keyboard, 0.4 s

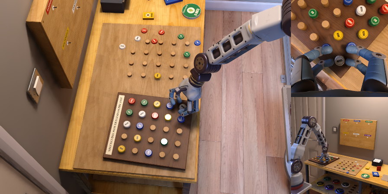R 57 1315 666, -41 87 -27, -55 0 83, 30, tips 18 -23 131, 18 23 131, -18 23 130, -18 -23 130. Base. Camera 1370, -5 88 48, 100 6 0

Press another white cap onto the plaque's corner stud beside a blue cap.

> a1 r2 x11 thumb 0 6 0 index 0 -5 0 middle 0 -5 0 ring 0 5 0
